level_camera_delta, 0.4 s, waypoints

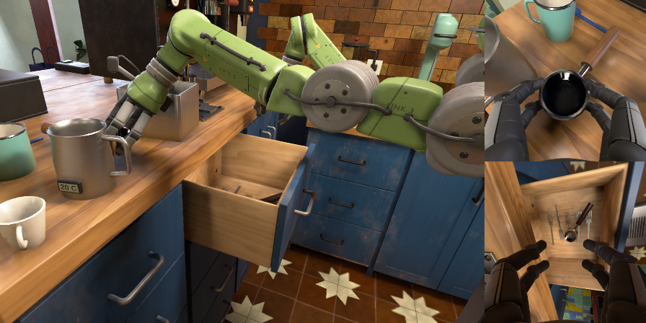R 108 283 872, -24 97 2, 87 22 -44, 56, tips 19 -36 147, 18 36 146, -18 36 146, -18 -36 146. L -249 244 554, -60 77 -20, -31 1 95, 56, tips 19 34 146, 18 -37 146, -18 -37 146, -18 34 146. Camera 618, 3 46 89, 100 -6 0

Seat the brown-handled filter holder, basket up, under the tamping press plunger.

R501500500500500500501t500500499i500500500m500500500r500499500 L576392532506540509485t499469490i500546481m500546482r500454481
